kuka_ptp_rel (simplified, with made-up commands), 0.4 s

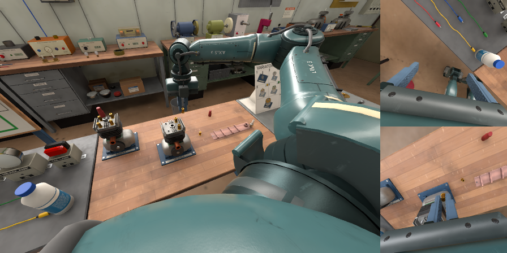R joints 114 61 -113 106 -80 85 -110, 443 -308 174, 1 1 -100, -47 -88 -1, 10. L joints 122 76 -103 106 -77 105 -137, 391 391 259, -1 0 -100, 21 -98 0, 110. Torso joints 263. Base. Head -40 45. Camera 92 -52 497, 54 -46 -71, -64 -77 0

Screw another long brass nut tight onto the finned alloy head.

R: PTP_REL {A1 1.95, A2 -8.36, A3 5.63, A4 2.71, A5 5.59, A6 3.43, A7 -28.03}
R: GRIP(7.5)
L: PTP_REL {A1 0.10, A2 -0.05, A3 0.07, A4 -0.08, A5 0.08, A6 0.15, A7 0.00}
SET_torso({t1 -1.1})
